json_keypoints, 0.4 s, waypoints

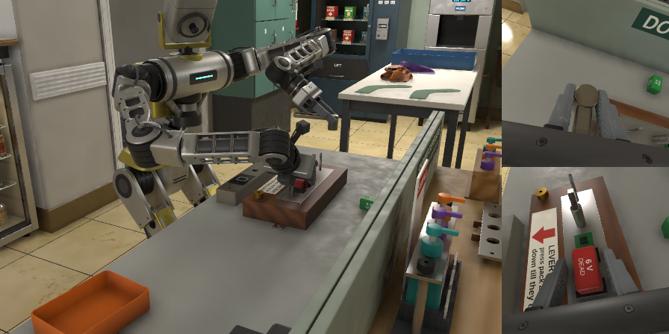R 528 -110 74, -14 78 -61, 98 18 0, 46. L 475 139 166, 75 24 -61, 30 -95 0, 27. Base. Camera 1082 -1039 493, -57 75 -34, 79 61 0
{"right": {"points": [545.0, -203.5, 147.4, 495.4, -116.1, 73.9, 560.1, -104.3, 73.8]}, "left": {"points": [384.3, 110.6, 239.4, 481.7, 116.4, 165.7, 467.6, 161.3, 165.8]}, "base": [0.0, 0.0, 0.000]}

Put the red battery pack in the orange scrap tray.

{"right": {"points": [544.3, -203.1, 147.6, 514.3, -112.7, 73.4, 539.6, -108.1, 73.2]}, "left": {"points": [384.1, 110.6, 239.8, 477.5, 129.2, 166.1, 471.4, 148.6, 166.1]}, "base": [-0.2, 0.0, 0.000]}
